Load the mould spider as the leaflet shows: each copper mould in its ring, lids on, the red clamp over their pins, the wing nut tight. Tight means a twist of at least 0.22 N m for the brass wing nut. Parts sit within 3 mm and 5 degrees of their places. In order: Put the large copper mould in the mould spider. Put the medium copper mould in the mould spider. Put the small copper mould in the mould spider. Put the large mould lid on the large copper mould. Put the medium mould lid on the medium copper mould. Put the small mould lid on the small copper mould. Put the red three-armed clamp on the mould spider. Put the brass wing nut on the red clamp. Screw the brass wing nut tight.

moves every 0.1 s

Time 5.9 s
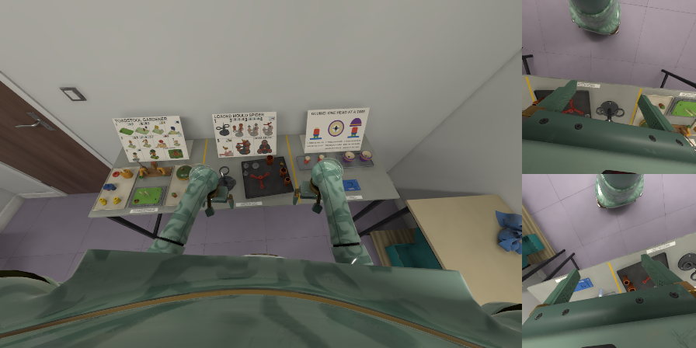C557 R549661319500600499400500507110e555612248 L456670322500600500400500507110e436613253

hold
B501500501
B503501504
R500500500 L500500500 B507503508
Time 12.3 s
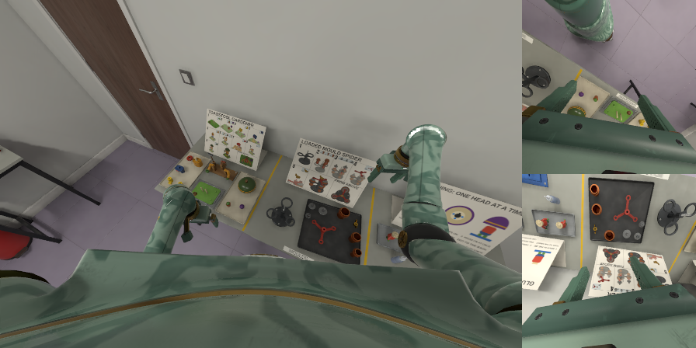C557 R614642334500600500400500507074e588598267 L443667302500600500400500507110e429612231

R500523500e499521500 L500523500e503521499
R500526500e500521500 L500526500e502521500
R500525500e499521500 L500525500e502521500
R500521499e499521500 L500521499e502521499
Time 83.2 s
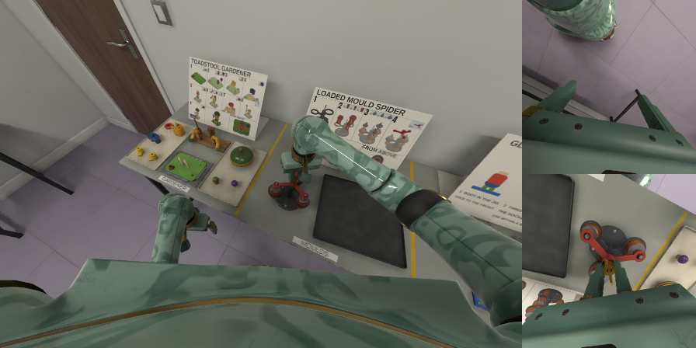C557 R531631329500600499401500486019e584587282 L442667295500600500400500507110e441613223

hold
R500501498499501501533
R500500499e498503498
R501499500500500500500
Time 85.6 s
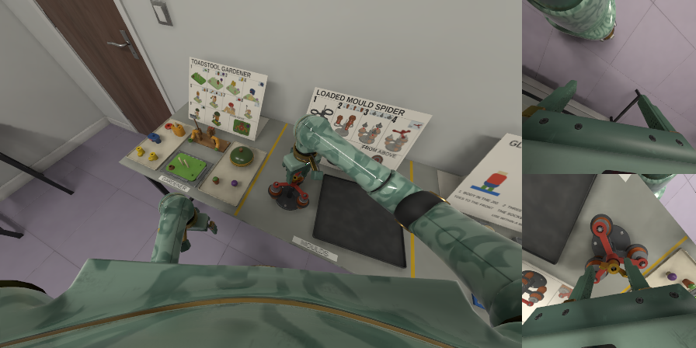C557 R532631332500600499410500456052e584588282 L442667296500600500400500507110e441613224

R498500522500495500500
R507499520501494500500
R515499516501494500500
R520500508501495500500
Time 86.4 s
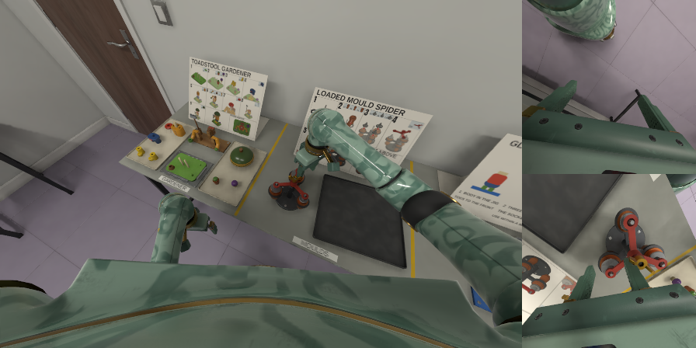C557 R542631335499600499418499443052e587586281 L442667296500600500400500507110e441613223

R504500479500494500500
R495500480500494500500
R487500484500494500500
R480500492499494499500
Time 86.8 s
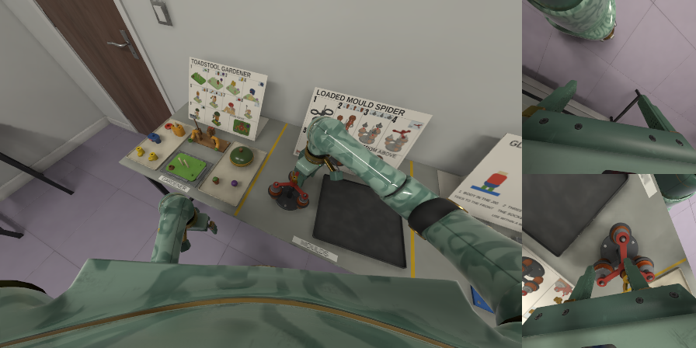C557 R539631328500600500423500436051e590588278 L442667296500600500400500507110e441613223

R477500499499494500500
R479500507500495500500
R482500512500495500500
R486499517500495500500
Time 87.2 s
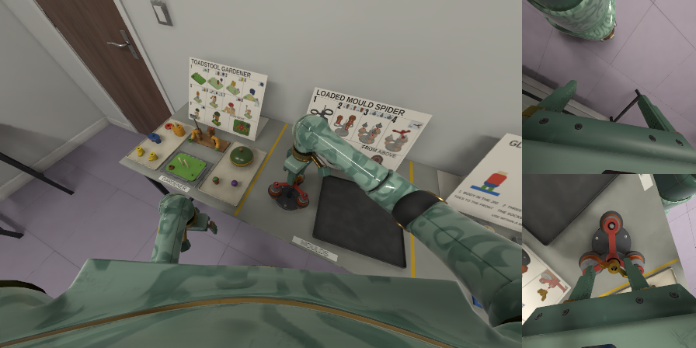C557 R531632332500600499429499430052e583588282 L442667296500600500400500507110e441613224

R491499520500495500500
R500499521500495500500e487498507
R509499519501495500500
R516500512501495500500
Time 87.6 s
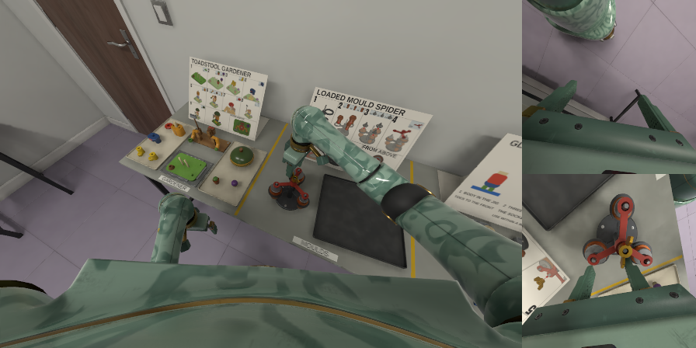C557 R532631340500600499434499425052e578586286 L442667296500600500400500507110e441613224

R521500505501494500500
R521500498500494500500
R517500492500495500500
R514500486500495500500
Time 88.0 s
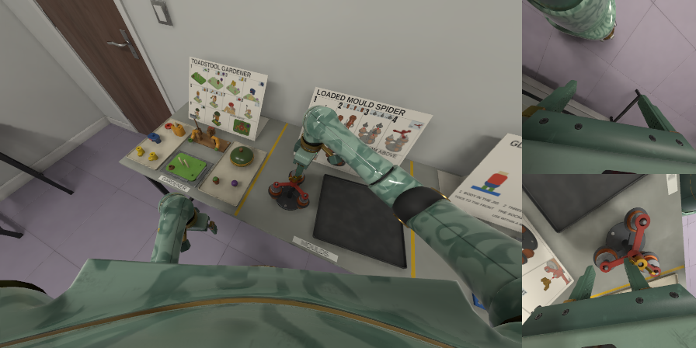C557 R540631338500600499441499420052e583586283 L442667295500600500400500507110e441613223

R510500482500494500500
R501500480500494500500
R491500480500495500500
R483500486500495500500
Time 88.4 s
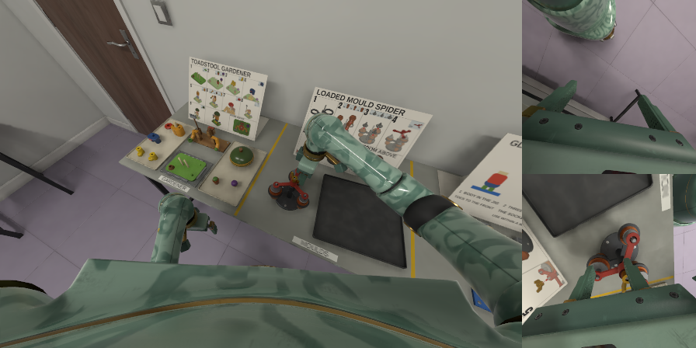C557 R539631331500600500447500415051e588588279 L442667296500600500400500507110e441613223

R478501493499494500500
R477500501499494500500
R479499507500495500500e479501508
R482499512500495500500
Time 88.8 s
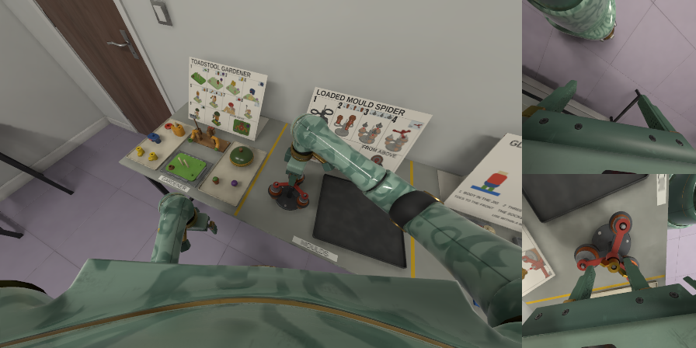C557 R530632332500600499455499411052e581588282 L442667296500600500400500507110e441613224

R485500516500495500500
R494500520501495500500
R503499522501495500500
R512499517501495500500
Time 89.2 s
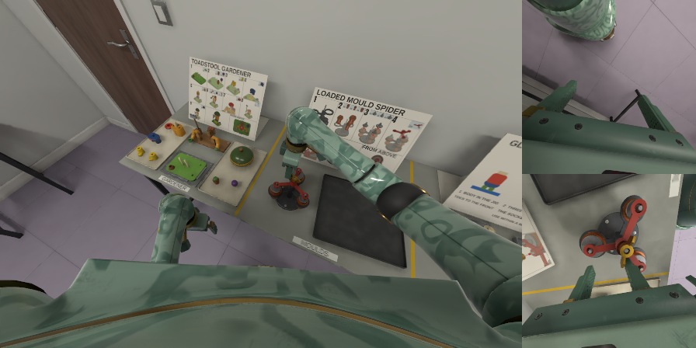C557 R528632340500600499462499408052e575586286 L442667296500600500400500507110e441613224

R518499510500494500500
R520500503500494500500
R519500497501495500500
R518500491501495500500
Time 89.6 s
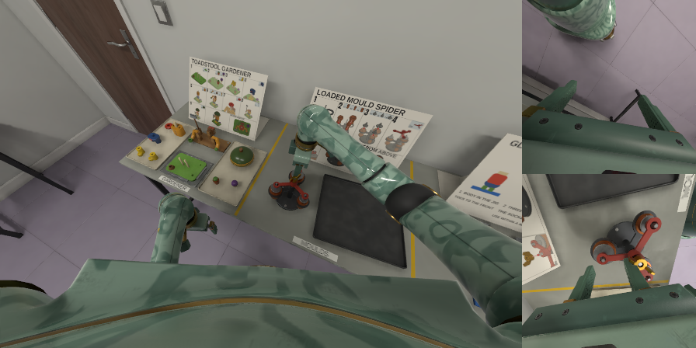C557 R536631341500600500469500405052e580586285 L442667296500600500400500507110e441613223

R515500486500494500500
R507500481500494500500
R497500479500495500500
R488500481499495500500
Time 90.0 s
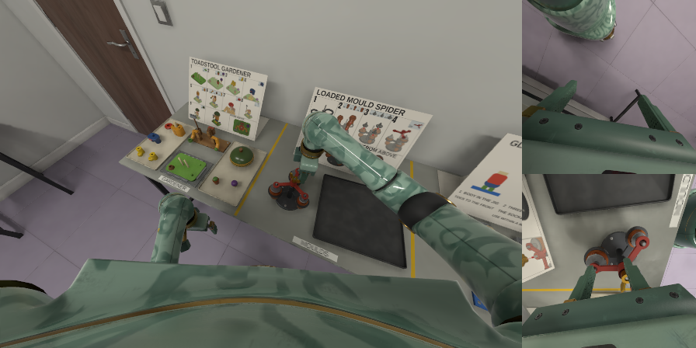C557 R538632333500600500477500403051e586588281 L442667296500600500400500507110e441613223

R482500487499494500500e490505500
R478500495499494500500
R480500500500495500500
R489500496
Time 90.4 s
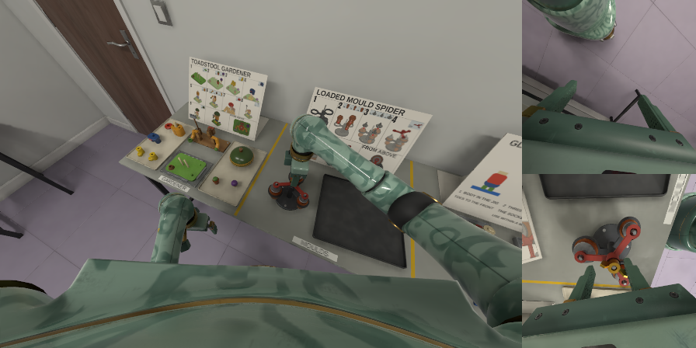C557 R530632331500600499485499401052e581589282 L442667296500600500400500507110e441613223

R500500491
R504500492500500500500
hold
hold
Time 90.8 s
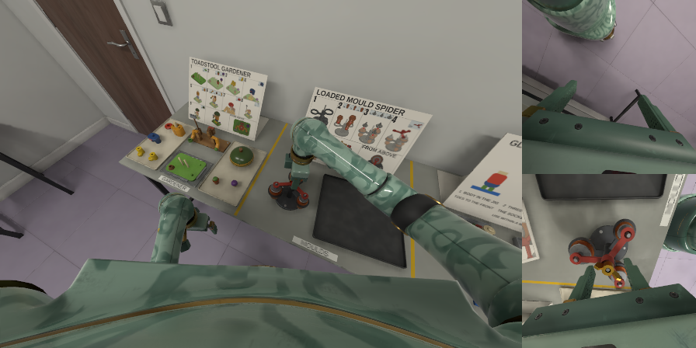C557 R530632329500600499485500401052e582589281 L442667296500600500400500507110e441613224

hold
hold
R500500500500500500460
R500500501500500500460
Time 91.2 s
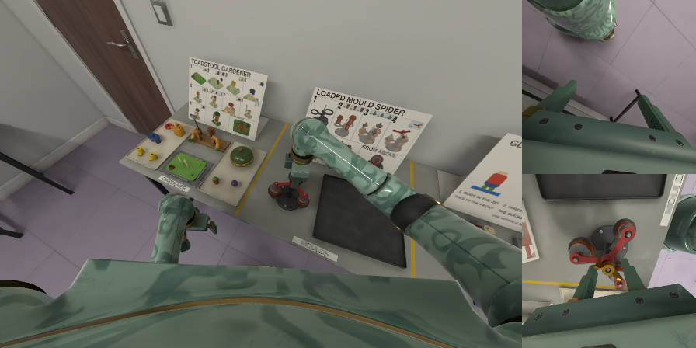C557 R530632329500600499485499401028e582589281 L442667296500600500400500507110e441613224

R499500501500500500460
R499500500500501500490
R499500500500506500491
R499500500500512500491
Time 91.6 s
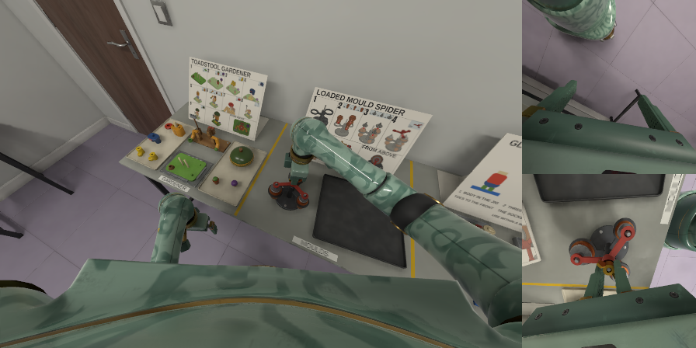C557 R530632329501600499479500402018e582589281 L442667296500600500400500507110e441613224

R499500500500521500500
R499500500500528500500
R499500500500530501500e499501499
R498500499500529501500
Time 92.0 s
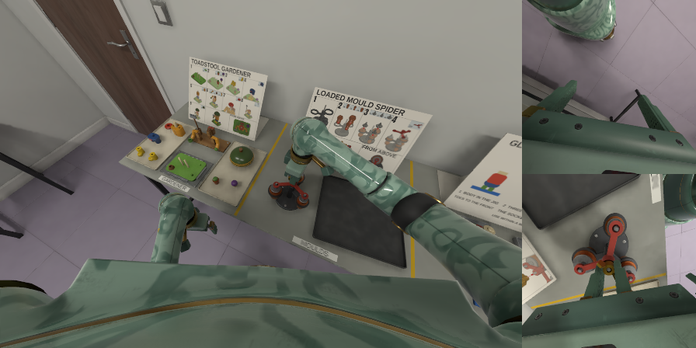C557 R530632329500600499443500418018e582589281 L442667296500600500400500507110e441613224

R498500499500529501500
R498500499499527501500
R498500499499526501500
R498500499499525501500
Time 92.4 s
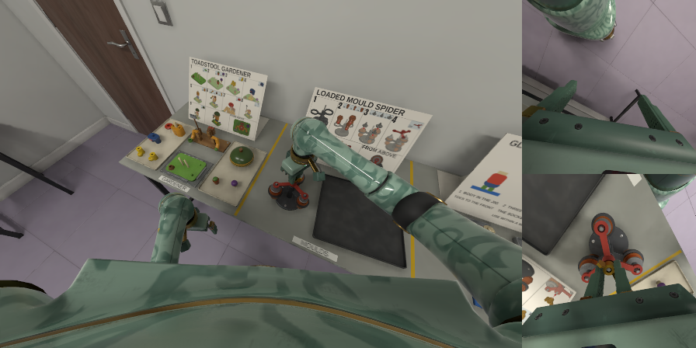C557 R530632329500600499416500445018e583588282 L442667296500600500400500507110e441613224

R498500499500523501500e499502499
R498500499500521501500
R498500499500519501500
R498500499499517501500
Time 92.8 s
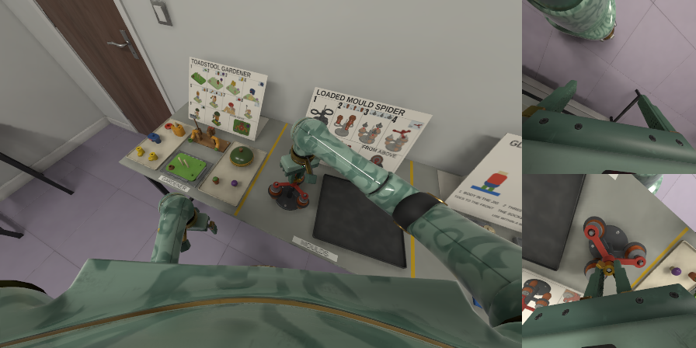C557 R530632329500600500405500470019e583589281 L442667296500600500400500507110e441613224

R498500499499512501500
R498500499499507500500
R498500499500505500500
R498500499500504501500
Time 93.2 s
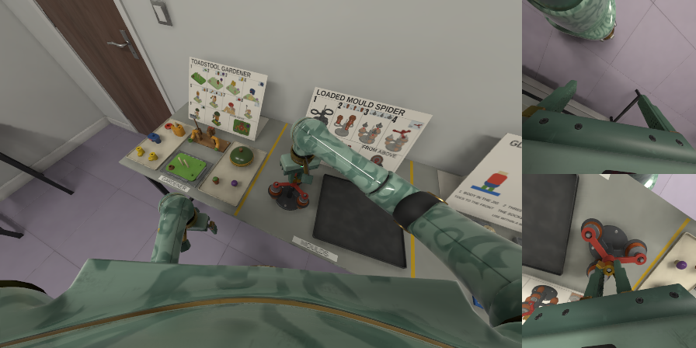C557 R530632329500600500402500479019e583588282 L442667296500600500400500507110e441613224

R498500499500504501500
R498500499499504501500
hold
hold
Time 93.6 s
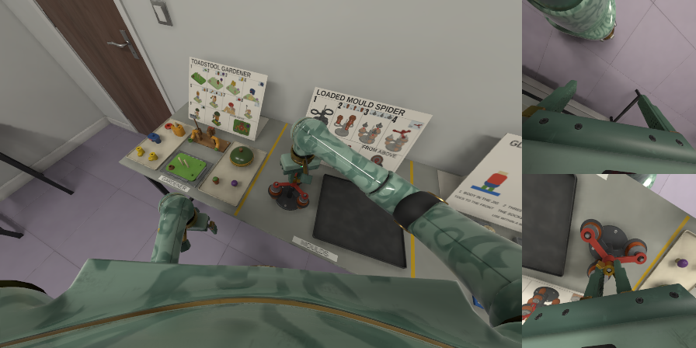C557 R530632329500600500402500481019e583588282 L442667296500600500400500507110e441613224

R498500500500502501533
hold
hold
hold
hold
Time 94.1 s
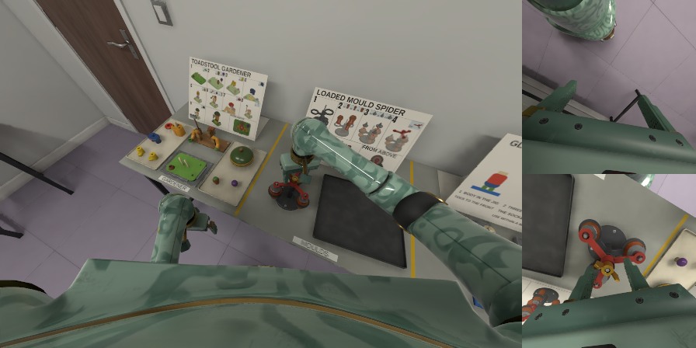C557 R530632329499600500402499482052e583588282 L442667296500600500400500507110e441613224

hold
R500498499
R500490499
R500481499
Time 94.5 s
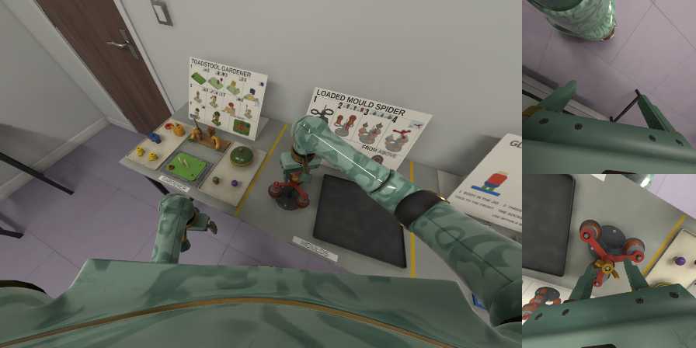C557 R530629329499600500402499483052e584587282 L442667296500600500400500507110e441613224

R500474499
R501470497e507483511
R503468490e512481509
R506468481e518479507
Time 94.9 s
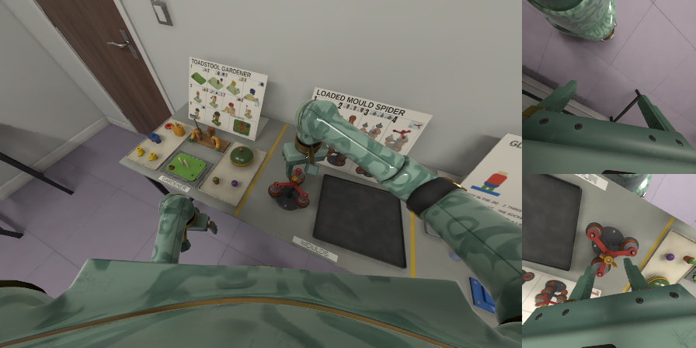C557 R531617326499600500402499483052e588581286 L442667296500600500400500507110e441613223

R509469472e524477504
R511472466e526477501
R509479470e521480500
R506485478e514485500
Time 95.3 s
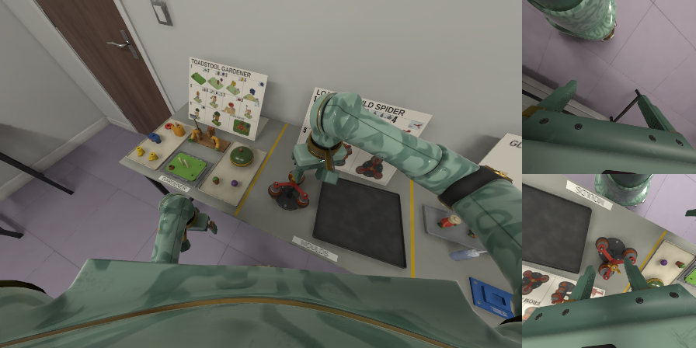C557 R534606314499600501402499483052e598572287 L442667296500600500400500507110e441613224

R503492488e506492501
hold
hold
hold
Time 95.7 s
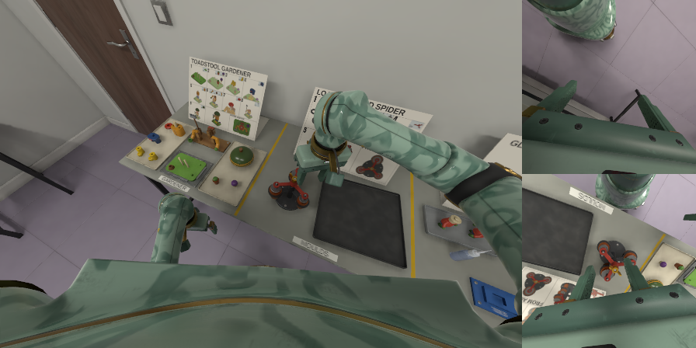C557 R535605312499600500401499483052e599570287 L442667296500600500400500507110e441613223

hold
hold
hold
hold
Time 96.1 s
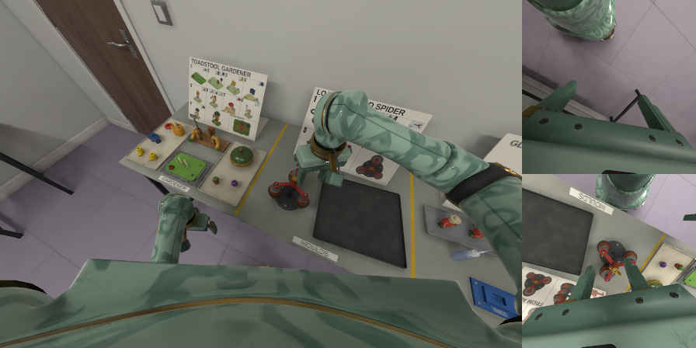C557 R535605313499600500401499483052e599570287 L442667296500600500400500507110e441613223

hold
hold
hold
hold
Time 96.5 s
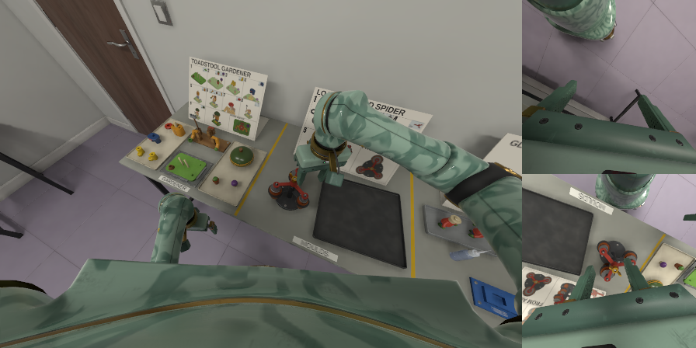C557 R535605313499600500401499483052e599570287 L442667296500600500400500507110e441613224

done
